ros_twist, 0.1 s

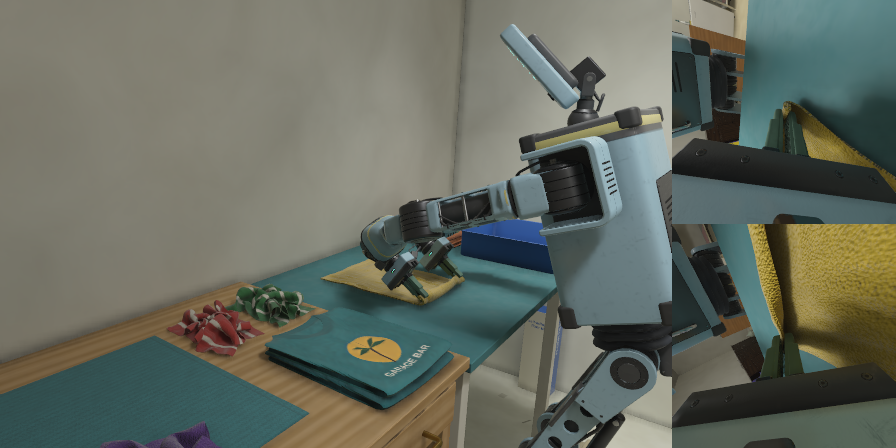R 419 -107 831, -82 -1 -58, 58 0 -82, 5. L 417 121 831, -81 0 -58, 58 1 -81, 5. Base. Camera -260 1378 1381, 60 -76 -24, -78 -63 2

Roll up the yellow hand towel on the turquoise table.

right_twist: {linear: {x: 0.017, y: 0.001, z: 0.000}, angular: {x: -0.02, y: -0.05, z: 0.00}}
right_gripper: {position: 0.000}
left_twist: {linear: {x: 0.018, y: 0.002, z: 0.000}, angular: {x: 0.00, y: 0.00, z: 0.00}}
left_gripper: {position: 0.004}
cmd_vel: {linear: {x: 0.000, y: 0.000}, angular: {z: 0.00}}
